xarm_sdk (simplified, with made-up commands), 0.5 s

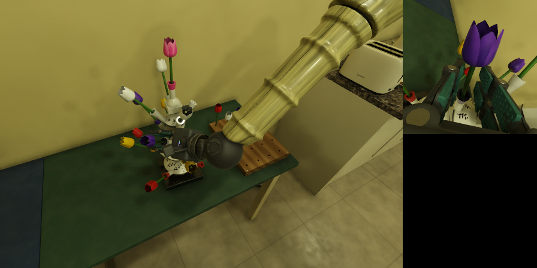R 824 146 265, 84 34 -43, 55 -55 63, 26. Base. Camera 438 276 706, 55 -42 -72, -58 -82 3
arm.set_servo_cartesian([823.9, 145.5, 264.8, 124.1, -40.5, 88.6])
arm.set_gripper_position(194)
base.move(0.0, 0.0, 0.0)

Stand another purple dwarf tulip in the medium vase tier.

arm.set_servo_cartesian([807.8, 139.3, 273.3, 124.0, -40.4, 88.7])
arm.set_gripper_position(197)
